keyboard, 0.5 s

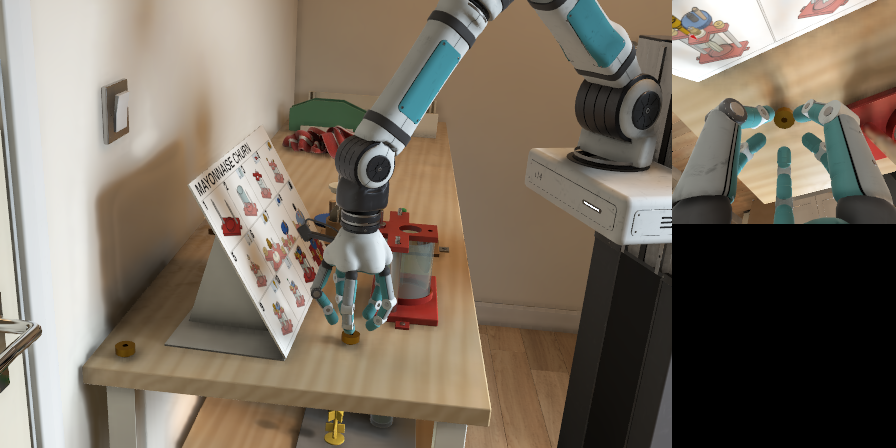R 57 534 1071, 0 100 0, 100 0 10, 46, tips 0 -31 147, 29 -10 147, 18 25 147, -18 25 147, -30 -10 147. Base. Camera 1433, 2 34 94, 100 -5 0

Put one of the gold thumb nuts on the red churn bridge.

> a1 f14 w1 x1 index -1 0 0 middle -1 -1 0 little 1 1 0
